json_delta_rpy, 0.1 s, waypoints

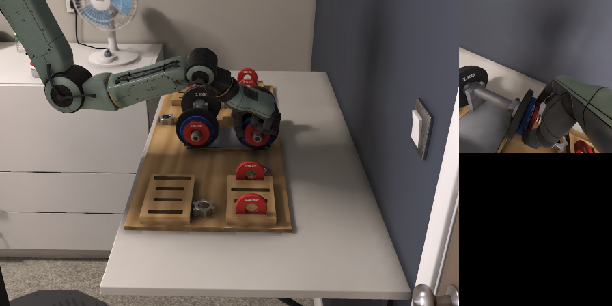R 599 -323 97, 22 23 -95, 84 -54 7, 44, tips 19 12 149, 19 97 150, 8 54 76, -13 52 67. Base. Camera -144 -1385 738, 46 75 -48, 85 -52 1

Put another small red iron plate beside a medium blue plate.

{"arm": {"position": {"x": -0.6, "y": -1.4, "z": 0.9}, "grip": 0.37, "thumb": {"thumb_x": -0.1, "thumb_y": 1.1, "thumb_z": 0.0}, "index": {"index_x": 0.0, "index_y": 1.0, "index_z": 0.0}, "middle": {"middle_x": 0.0, "middle_y": -0.9, "middle_z": -0.1}, "ring": {"ring_x": 0.0, "ring_y": -0.9, "ring_z": 0.8}}}
